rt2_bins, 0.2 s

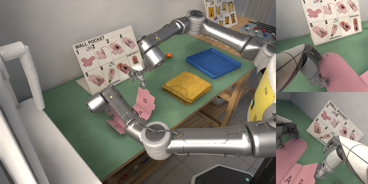R 667 -107 137, -3 -4 -100, 87 -49 -1, 26, tips 15 21 122, 17 81 124, 6 47 80, -11 44 71. L 790 4 18, -28 -37 -89, -83 56 2, 49, tips 11 -4 133, 17 -93 136, 6 -47 78, -11 -44 70. Base. Camera 380 790 858, 23 -74 -64, -95 -31 2

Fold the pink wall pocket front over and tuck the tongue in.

0 139 146 132 116 135 128 191 128 128 128 128 128 128 128 128 128 128 128 128 128 128 128 128 128 128 138 128 128 128 128 128 128 128 128 128 128 128 128 128 128 128
